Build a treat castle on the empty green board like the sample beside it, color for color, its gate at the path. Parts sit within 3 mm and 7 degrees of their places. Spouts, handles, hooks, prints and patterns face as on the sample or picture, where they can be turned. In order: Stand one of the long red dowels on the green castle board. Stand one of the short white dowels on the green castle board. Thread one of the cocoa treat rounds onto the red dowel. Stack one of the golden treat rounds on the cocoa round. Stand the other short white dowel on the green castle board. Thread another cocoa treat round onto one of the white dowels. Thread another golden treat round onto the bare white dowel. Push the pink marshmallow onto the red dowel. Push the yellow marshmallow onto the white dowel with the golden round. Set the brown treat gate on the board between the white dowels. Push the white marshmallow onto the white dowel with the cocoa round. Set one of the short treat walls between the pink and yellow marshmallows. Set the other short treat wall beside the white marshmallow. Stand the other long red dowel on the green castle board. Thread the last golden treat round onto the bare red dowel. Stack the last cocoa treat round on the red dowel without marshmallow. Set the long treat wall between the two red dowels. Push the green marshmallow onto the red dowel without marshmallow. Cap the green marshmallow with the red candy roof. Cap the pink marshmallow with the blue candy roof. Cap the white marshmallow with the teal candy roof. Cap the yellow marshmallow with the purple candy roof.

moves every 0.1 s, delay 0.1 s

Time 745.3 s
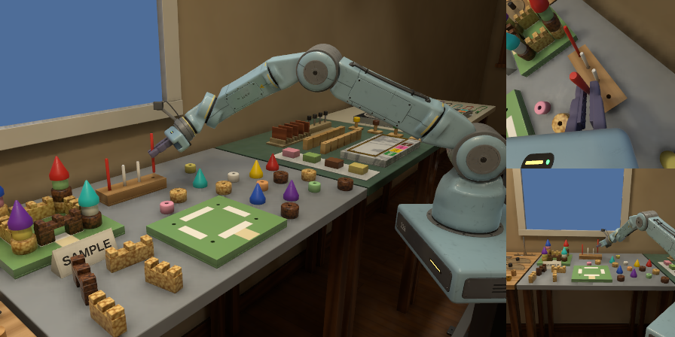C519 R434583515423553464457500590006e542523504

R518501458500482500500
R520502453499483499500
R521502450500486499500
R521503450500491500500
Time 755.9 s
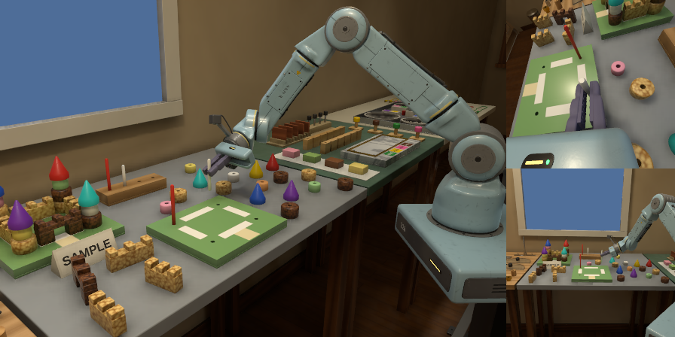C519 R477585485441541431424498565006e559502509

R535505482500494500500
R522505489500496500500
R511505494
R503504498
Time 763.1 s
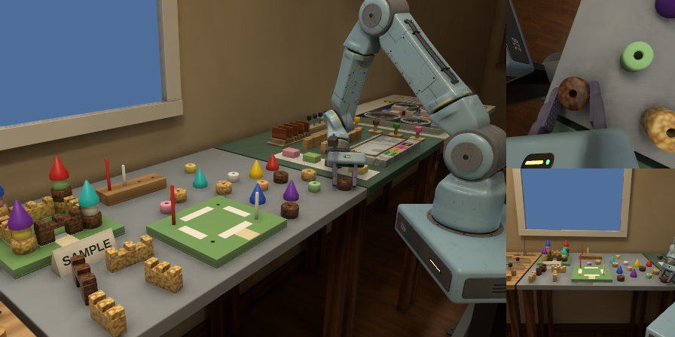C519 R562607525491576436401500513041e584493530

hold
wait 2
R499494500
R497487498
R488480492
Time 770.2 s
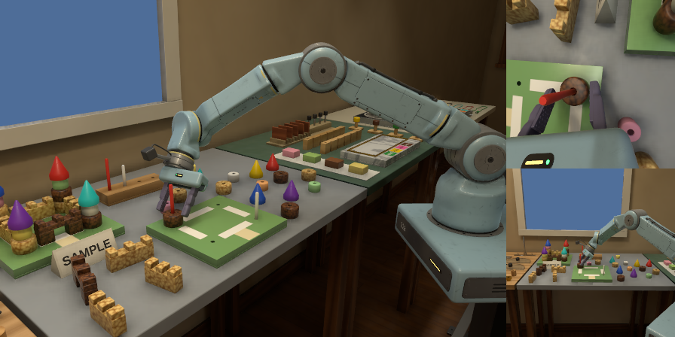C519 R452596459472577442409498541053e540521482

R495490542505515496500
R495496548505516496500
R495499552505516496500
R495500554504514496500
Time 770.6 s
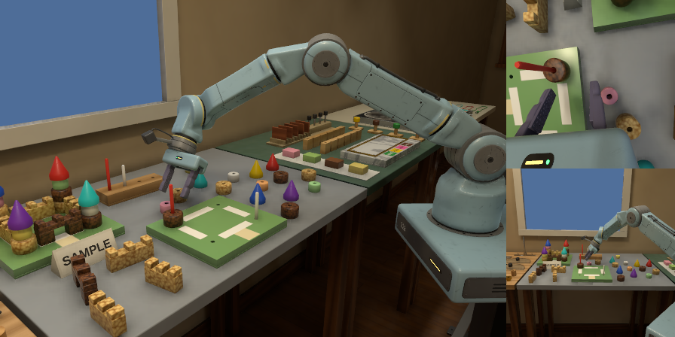C519 R451592475466582453419499558056e542518484

R496500553503511496500
R496501547503508497500
R497503537502506498500
R498504523
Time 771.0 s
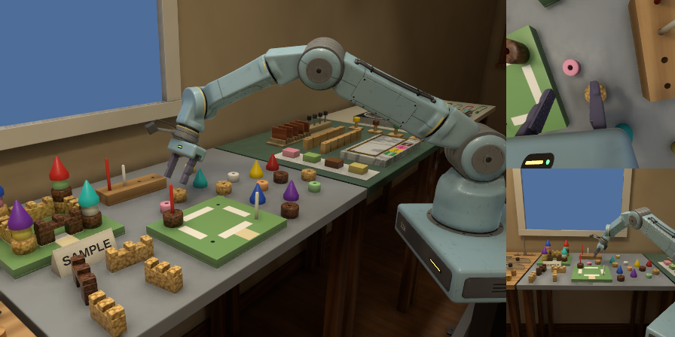C519 R449592498463586464430500571056e540521490

R499504512500502499500
R500502504
R500501500
hold
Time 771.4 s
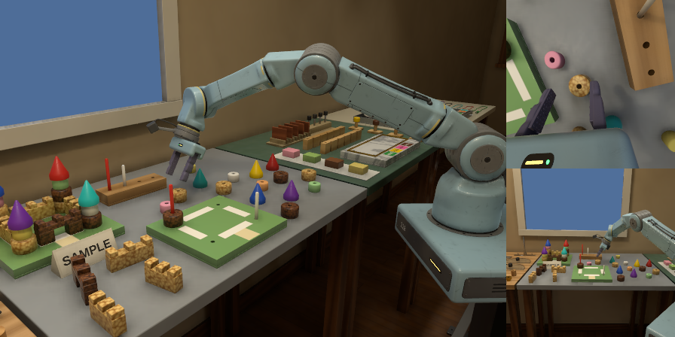C519 R448593505463587466433501574056e539524494

hold
hold
R500506500
R500514500
R501524500
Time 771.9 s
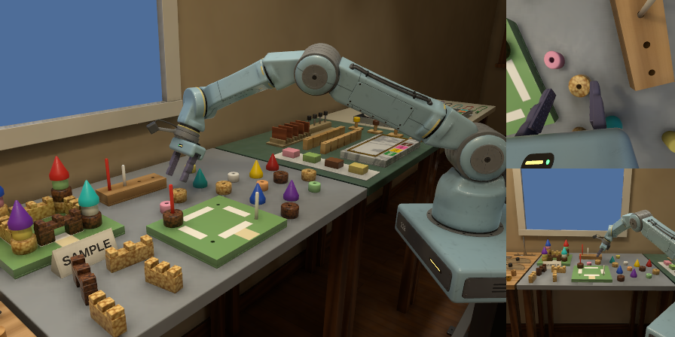C519 R448595505463587466433500574056e539525494

R502530499
R502526499
R502518498500500500482
R501508498
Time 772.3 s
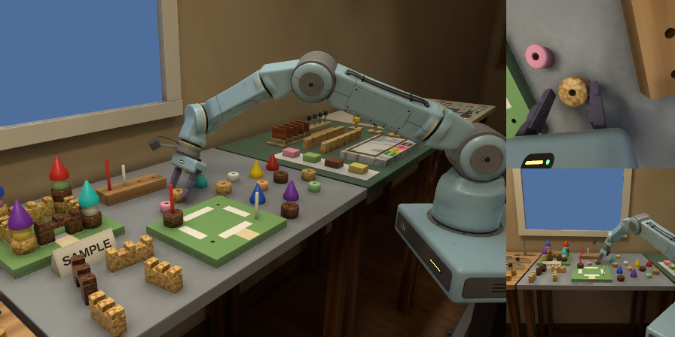C519 R449605504463587466433501574056e538529494

hold
hold
R501500500
hold
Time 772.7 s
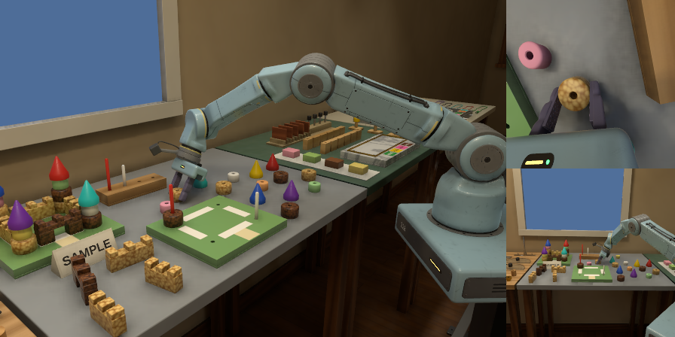C519 R449607504463587466433500574040e537529494

hold
R500494500
R500487498
R501478491
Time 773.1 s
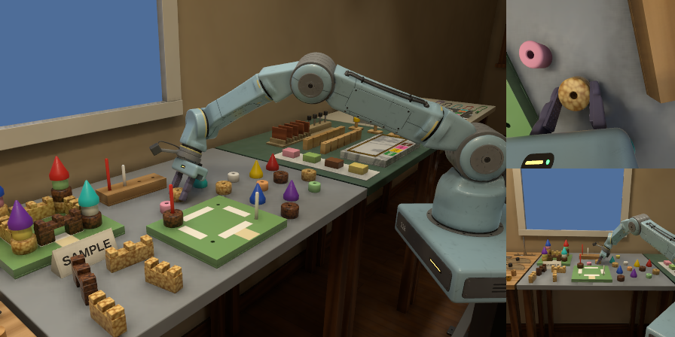C519 R449605504463587466433500574040e538527494

R502471484501501501500
R503467476501502501500
R504467470500503500500
R504468465500503500500
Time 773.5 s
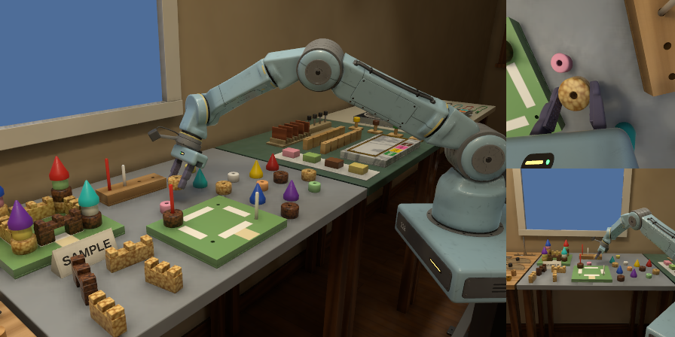C519 R450593496462586467434499575040e542517486

R505468464501503500500
R505469463501503501500
R504471465501503501500
R504477471500503500500
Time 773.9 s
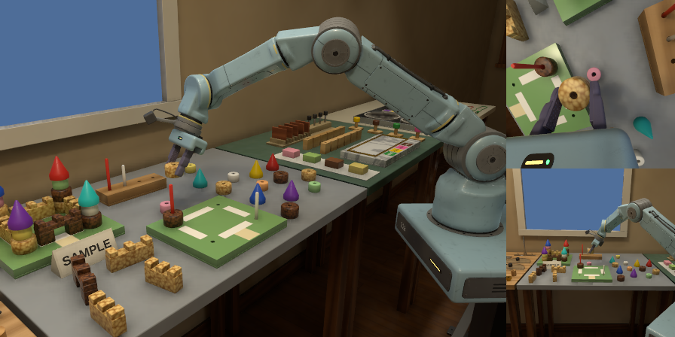C519 R452581482460586470437498578040e547509477

R503484477500502500500
R502492485
R501498492
R500500497
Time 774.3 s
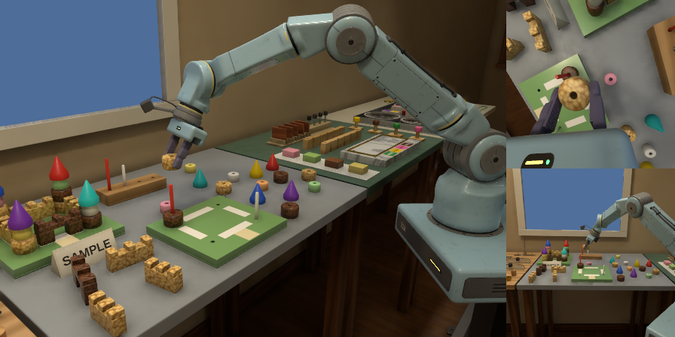C519 R453573471458586471440498580040e551504470

hold
hold
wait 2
R500501494500501500500
R501502487
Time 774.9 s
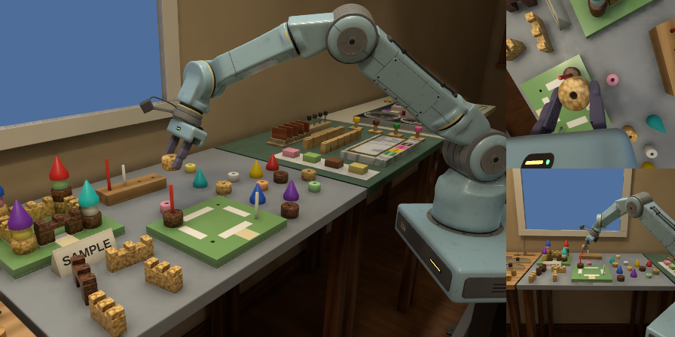C519 R453573471458586471440498580040e551504469

R502504478
R503506475
R503509481
R501510491
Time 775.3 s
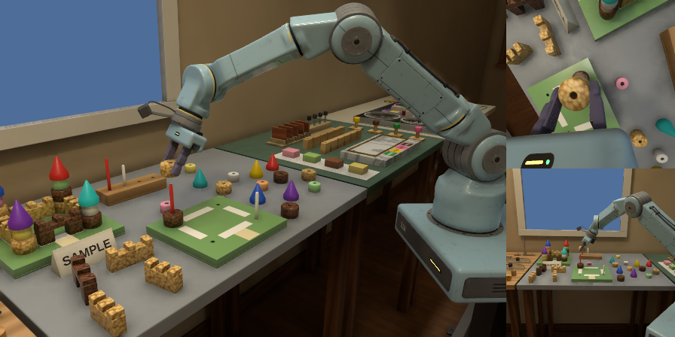C519 R454575462458586471440498580040e552504464

R500509498
R500508499
R501510499
R500514500
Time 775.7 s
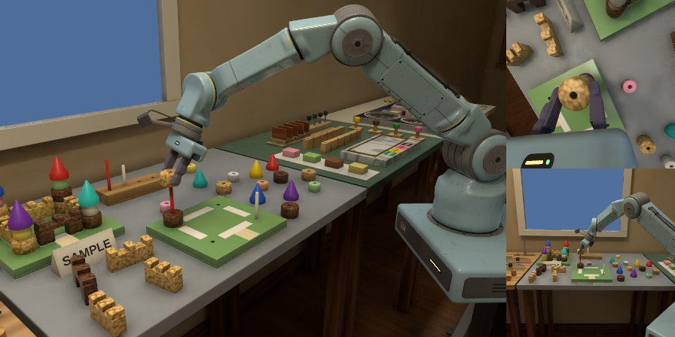C519 R454579460458586471440498580040e551505463

R500520500
R501525500
R501528500
R502527500
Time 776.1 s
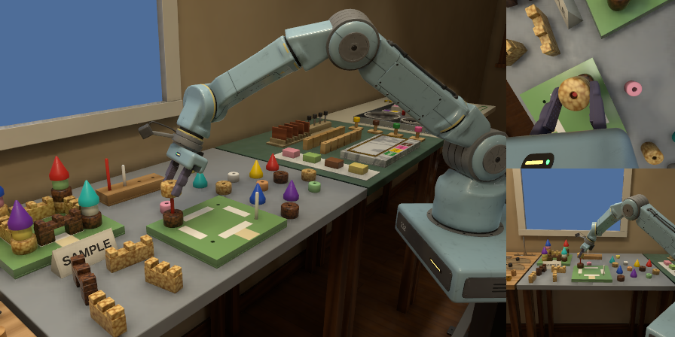C519 R455586460458586471440498580040e549507464

R501523500
R501519500
R501512500
R500507499
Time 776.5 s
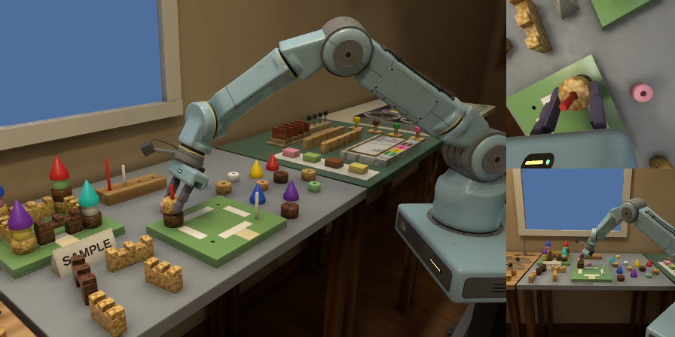C519 R455595460458586471440498580040e547510464

R500506499500500499497
hold
hold
hold
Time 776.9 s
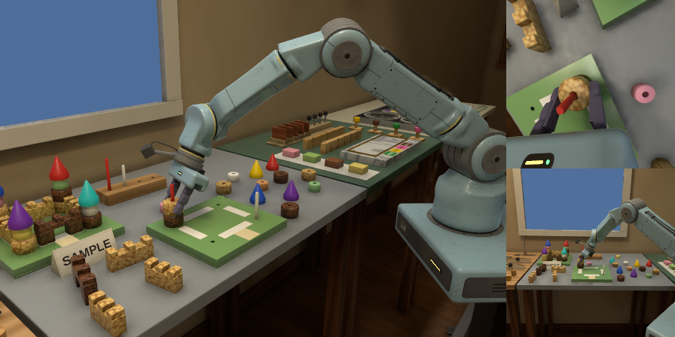C519 R455595460458586471440499580040e546511465

hold
R500503500
R499501501501500500513
R499500501
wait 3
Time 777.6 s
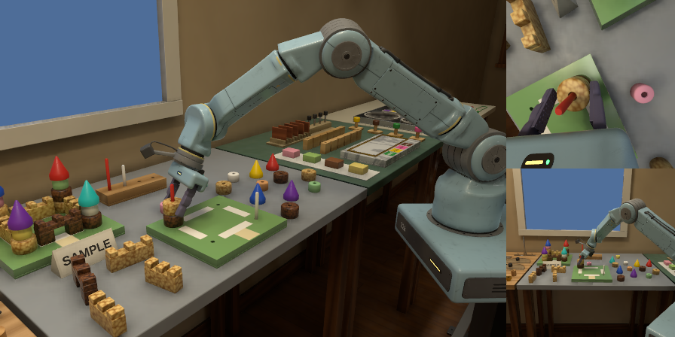C519 R455595460458586471440498580053e546511464

R499499502
R498497503
R498491503
R499484502
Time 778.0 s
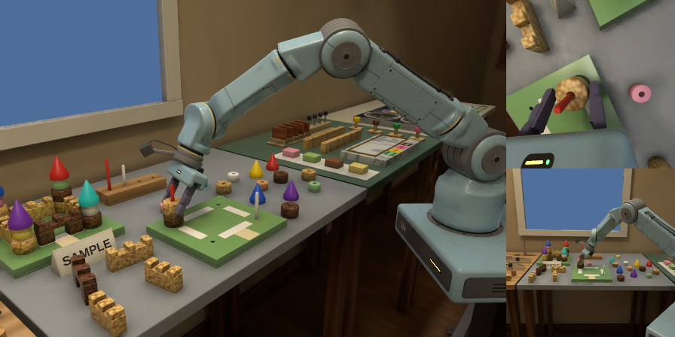C519 R454593461458586471440498580053e547510465

R498471502499500501500
R495461505499502502500
R490461512497504504500
R485469518496506506469
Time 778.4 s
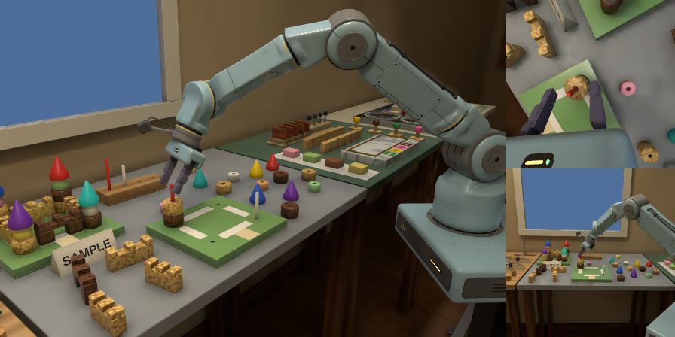C519 R452579463454584471443498582053e550505466

R478482526494509508500
R473493530493511510500
R469503536493513512500
R467506539493513513500
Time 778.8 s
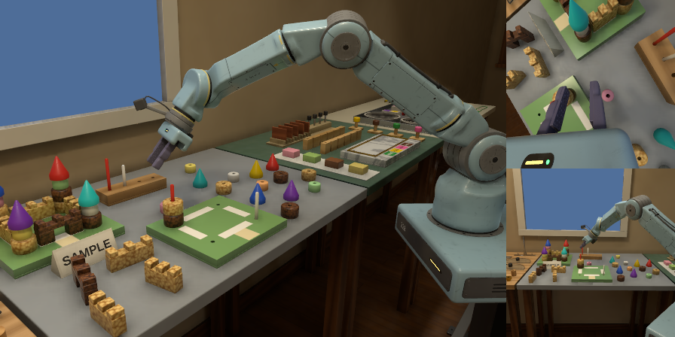C519 R443574474441575471454499589026e548507471

R466508542494512513500
R465509544496510511500
R465510545497509510500
R465510544497508509500
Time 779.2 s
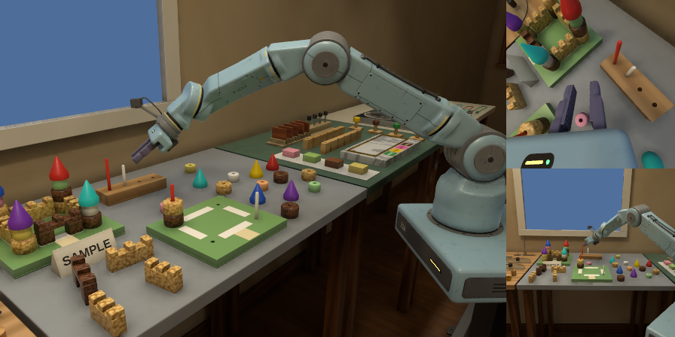C519 R426578495423560478472500596022e540521486

R470510538498506507500
R476510530499505505500
R485508518499503504500
R493506509
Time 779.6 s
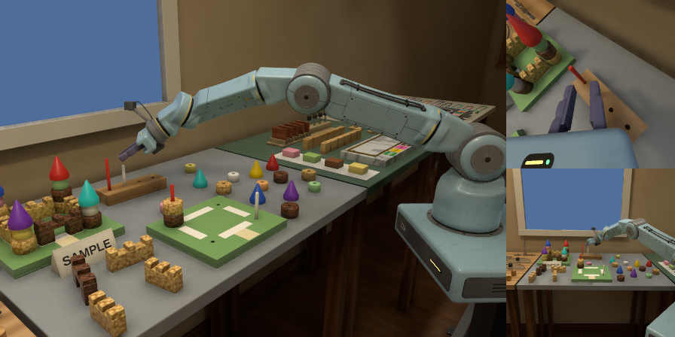C519 R416582507418554482478500598022e535535493

R498503504
R499501500
hold
hold
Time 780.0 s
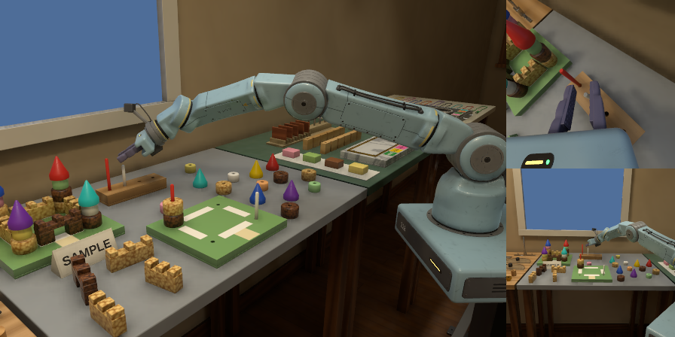C519 R415583509417553482479500598022e534539495

hold
R500507500
R500515499
R500525499
R500529498
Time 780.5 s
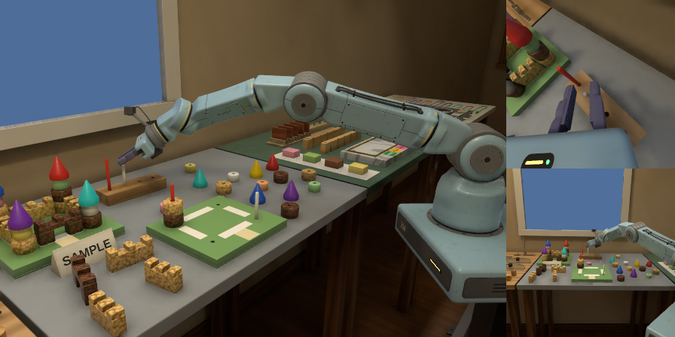C519 R415586509417553482479500598022e534540495

R501524498
R501514496500500500478
R501505496
hold
